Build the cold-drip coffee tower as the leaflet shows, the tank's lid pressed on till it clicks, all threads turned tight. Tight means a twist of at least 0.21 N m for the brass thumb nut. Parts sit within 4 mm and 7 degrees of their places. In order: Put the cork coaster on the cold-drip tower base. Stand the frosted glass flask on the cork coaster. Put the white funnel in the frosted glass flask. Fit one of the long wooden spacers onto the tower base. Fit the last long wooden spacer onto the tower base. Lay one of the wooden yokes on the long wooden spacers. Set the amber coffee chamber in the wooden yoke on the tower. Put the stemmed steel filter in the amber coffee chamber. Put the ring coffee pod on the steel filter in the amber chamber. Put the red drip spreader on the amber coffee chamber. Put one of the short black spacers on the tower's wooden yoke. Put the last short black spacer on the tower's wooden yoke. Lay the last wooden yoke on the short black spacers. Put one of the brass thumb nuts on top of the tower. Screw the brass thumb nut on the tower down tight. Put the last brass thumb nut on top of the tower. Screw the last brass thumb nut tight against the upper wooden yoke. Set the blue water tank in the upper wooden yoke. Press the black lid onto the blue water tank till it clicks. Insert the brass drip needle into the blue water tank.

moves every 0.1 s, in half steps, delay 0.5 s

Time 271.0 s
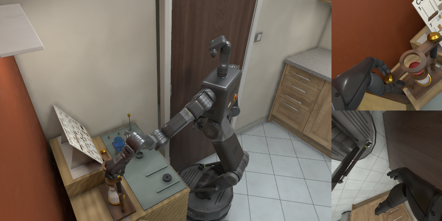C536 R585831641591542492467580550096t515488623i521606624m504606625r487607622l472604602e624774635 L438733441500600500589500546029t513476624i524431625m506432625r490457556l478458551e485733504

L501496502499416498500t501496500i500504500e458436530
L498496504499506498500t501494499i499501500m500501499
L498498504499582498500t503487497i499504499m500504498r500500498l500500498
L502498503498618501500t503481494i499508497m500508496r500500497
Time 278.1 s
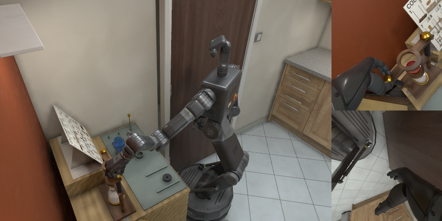C536 R585831641591542492467580550096t515488623i521606624m504606625r487607622l472604602e625774635 L438733442500600500597500526020t517471624i524438625m506435625r490457556l478458551e486732501

Lt500501500i501500500m500500499
Li500499500m500499500
Lt499501500i500498500m500498500
Lt499501500i500498500m500498500
Lt499503500i500497500m500497500
Lt499503499i500497500m500498500
L500498503i500498500
Lt499500500i500497500r500501502l500500502
Lt498501500i500497500m500499500r500502506l501502505
L501498502i499497500r500501505l501503505
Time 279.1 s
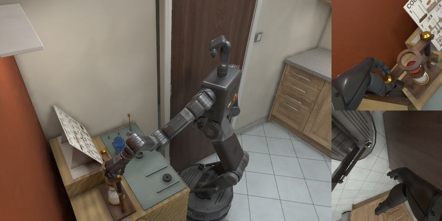C536 R585831641591542492467580550096t515488623i521606624m504606625r487607622l472604602e624774635 L438733442500600500597500526025t518474625i524436625m506433625r490457556l478458551e486731500

L502498499500498500500t498499500i499499500r500501508l501502507
L500498497500474500500
L498498501500442500500r500501503l500500502
L498496504500442500500r500500501
